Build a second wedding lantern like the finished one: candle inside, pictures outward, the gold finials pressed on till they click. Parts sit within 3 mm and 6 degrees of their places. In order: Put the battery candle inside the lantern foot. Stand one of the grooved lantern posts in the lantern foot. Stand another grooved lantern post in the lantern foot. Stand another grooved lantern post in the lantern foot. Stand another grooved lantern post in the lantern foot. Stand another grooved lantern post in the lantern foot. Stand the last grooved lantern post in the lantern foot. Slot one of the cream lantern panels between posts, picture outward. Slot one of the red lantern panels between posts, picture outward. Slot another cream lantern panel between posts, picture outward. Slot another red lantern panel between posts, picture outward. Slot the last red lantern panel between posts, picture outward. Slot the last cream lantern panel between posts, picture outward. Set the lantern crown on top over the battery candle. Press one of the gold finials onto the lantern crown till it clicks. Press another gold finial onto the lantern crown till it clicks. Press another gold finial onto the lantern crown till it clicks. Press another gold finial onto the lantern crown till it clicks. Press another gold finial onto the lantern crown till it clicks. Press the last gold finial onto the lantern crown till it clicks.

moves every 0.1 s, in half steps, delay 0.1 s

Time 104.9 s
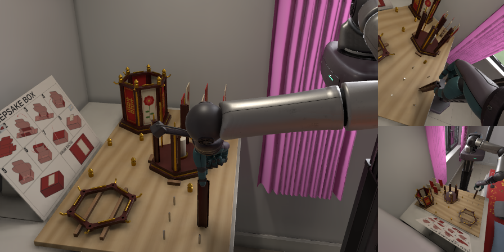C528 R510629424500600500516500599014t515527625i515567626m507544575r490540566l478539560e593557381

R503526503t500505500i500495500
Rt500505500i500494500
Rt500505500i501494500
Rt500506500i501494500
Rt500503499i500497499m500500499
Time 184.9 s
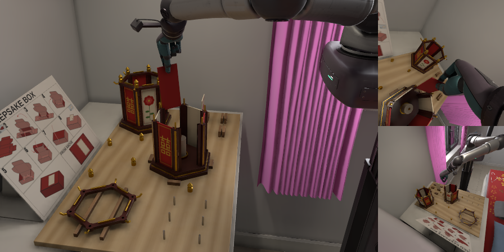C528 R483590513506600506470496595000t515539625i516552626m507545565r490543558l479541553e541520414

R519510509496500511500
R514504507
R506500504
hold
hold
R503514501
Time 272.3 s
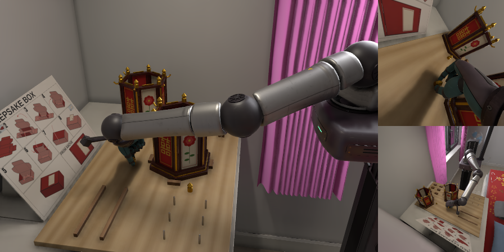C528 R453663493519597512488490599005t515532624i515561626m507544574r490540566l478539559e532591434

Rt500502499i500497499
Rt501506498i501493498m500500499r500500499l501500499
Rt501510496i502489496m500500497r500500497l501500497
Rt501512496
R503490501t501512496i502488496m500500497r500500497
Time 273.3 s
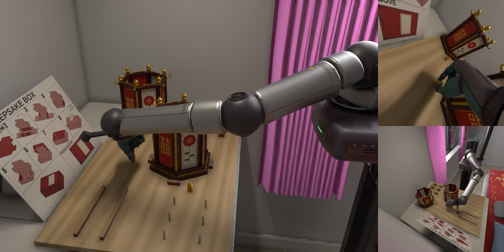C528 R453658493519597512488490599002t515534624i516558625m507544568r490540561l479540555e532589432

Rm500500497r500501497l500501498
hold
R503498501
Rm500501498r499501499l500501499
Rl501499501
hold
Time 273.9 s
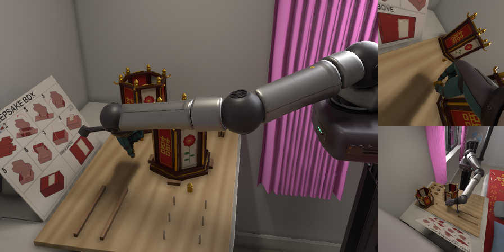C528 R453655493519597512488490599002t515534624i516558625m507545564r490541557l478541552e532588431

Rl501499501
Rl501499501
Rr500501499
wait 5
R503484501
R503464501
R503428501
R503394501
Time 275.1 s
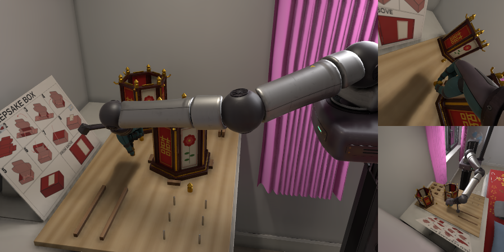C528 R453652493519597512488490599003t515534624i516558625m507545563r490542556l479539553e532586430

R503362501e497434484
R503344503e497428488
R503342503
R505352502500502500500
R513374501500504500500
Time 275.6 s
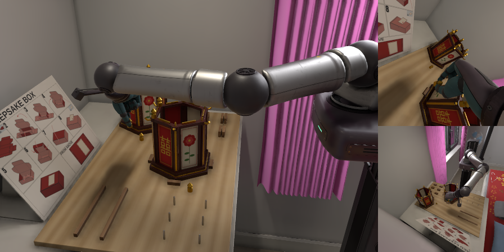C528 R453623493519597512488490599003t515534624i516558625m507545563r490542556l479539553e532573427

R528394499500510500500
R565416493499524498500e518464472
R604430487499540498500
R637448479499554498500
R656462477502562499500e545488432
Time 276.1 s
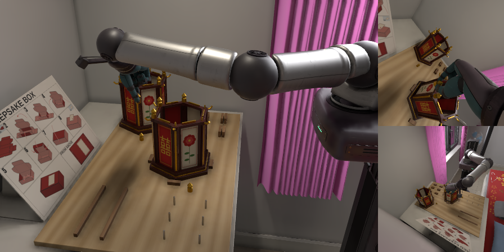C528 R464604491521597509503491600003t515534624i516558625m507545563r490542556l479539553e535562422

R667480477501568497500e544498437
R669492476501568497500e547506438
R662508477501566497500e542508447
R649522480501560497500e538518453
R614542487501546497500e527526466
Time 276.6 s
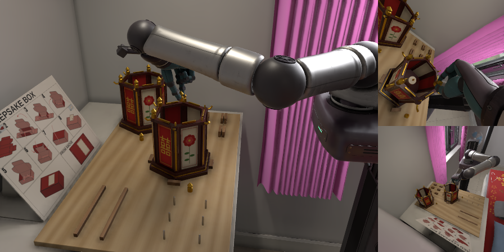C528 R497601486523597499546490588003t515534624i516558625m507545563r490542556l479539553e545560408

R577556492499530498500e518532477
R542556497499516498500e510530487
R520546500e504524494
R509528500e501518497
Re498512501
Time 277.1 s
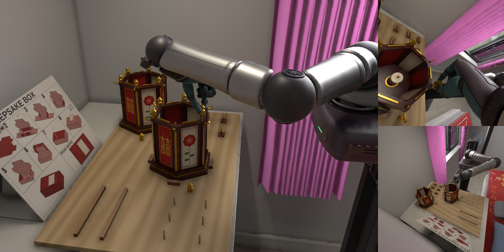C528 R510611484523597495561490578003t515534624i516558625m507545563r490542556l479539553e549566403

hold
hold
hold
R501500502
R499500503499500498500
R499502503
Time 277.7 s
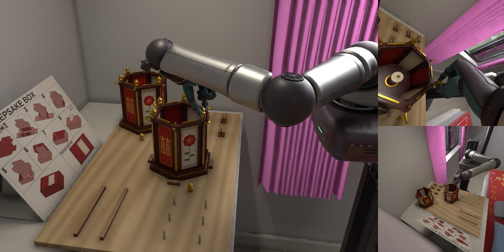C528 R510612484523597495561490578003t515534624i516558625m507545563r490542556l479539553e549567403

R502504504
R503506503
R503508501
R503508501
R501508502
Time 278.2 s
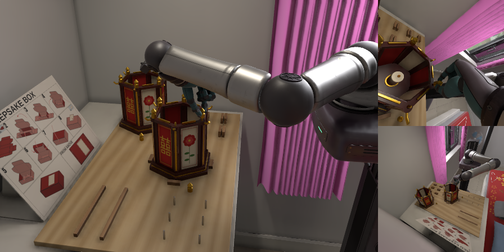C528 R510613484524597495561489578003t515534624i516558625m507545563r490542556l479539553e548568404

R501508502
R503506503
R503504503
hold
hold
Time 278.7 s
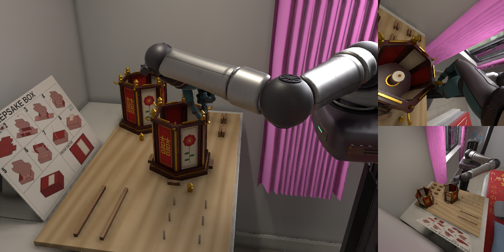C528 R510615484524597495561489578002t515534624i516558625m507545563r490542556l479539553e548568404

hold
R503498501502500505500
R504498500507500512500
R505498498516498521500
R507498497520498526500
R507498497519498524500
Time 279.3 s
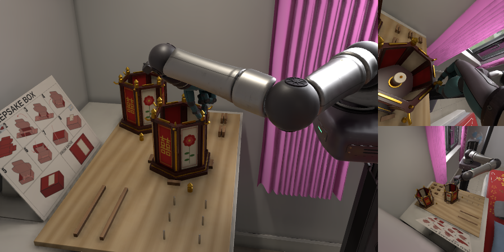C528 R510615484517599500562490578002t515534624i516558625m507545563r490542556l479539553e550569401

R506498499515498520500
hold
hold
hold
hold
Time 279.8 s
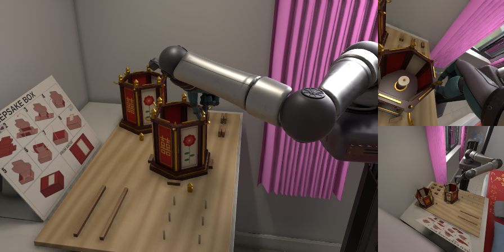C528 R510615483507599508562490578002t515534624i516558625m507545563r490542556l479539553e556572396

Ri502488496m499498510r500498508l500500505
Rt503524490i505476489m500498507r500499506l500501503
R503504503t505534483i507466481m500499503r500500502l500501500
R503510503m500500497r500500497
R503514503t505533484r500500497
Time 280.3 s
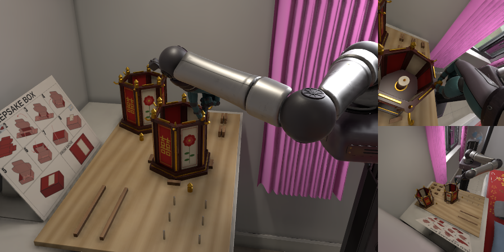C528 R510615484506599508562490578000t514536623i516557625m507544569r490541561l479540555e556572396

R503516503m500500497r500501497l500501498
R503518503m500500497r500501498l500501498
R503522503
R503526503m500501497r500501498l500501498
R503530503
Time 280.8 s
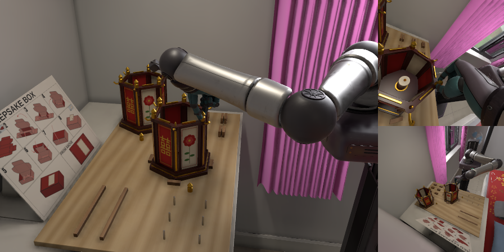C528 R510616484506599509562490578000t514536623i516557625m507544565r490542557l478541552e556572396

hold
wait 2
R505520502
R505510502e502512499
R505502502
R505494502
